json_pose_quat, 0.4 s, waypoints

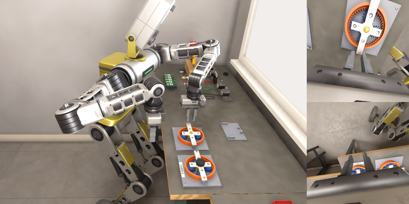R 290 -310 161, 0 0 -100, -53 84 0, 30. L 348 8 72, 0 0 -100, -86 -52 0, 20. Base. Camera 618 -1016 773, -36 78 -51, 90 44 4
{"right": {"position": [0.290, -0.310, 0.161], "rotation": [0.001, 0.278, -0.960, 0.000], "gripper": 0.030}, "left": {"position": [0.348, 0.008, 0.072], "rotation": [0.000, -0.870, 0.492, -0.002], "gripper": 0.020}, "base": [0.000, 0.000, 0.000]}

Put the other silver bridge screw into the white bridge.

{"left": {"position": [0.487, 0.064, 0.091], "rotation": [-0.001, -0.875, 0.484, -0.002]}}
